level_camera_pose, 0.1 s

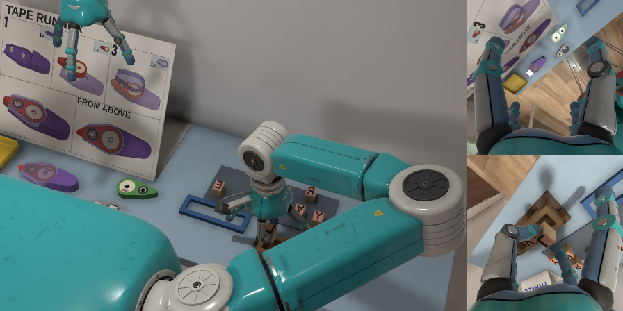R 70 930 680, 8 100 -3, 38 0 93, 22, tips 0 -18 123, 82 0 119, 0 18 123, -81 0 119. L -250 670 882, 0 100 0, 94 0 -35, 126, tips 0 73 123, 73 0 123, 0 -73 123, -73 0 123. Camera 1809, 0 73 68, 100 0 0
R517733420508600497538500593022t500500500i500500500m500500500r500500500 L438667471500600500594500465126t500500500i500500500m500500500r500500500

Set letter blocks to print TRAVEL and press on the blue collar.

R517732420508600497538500592007t500505498m500492497
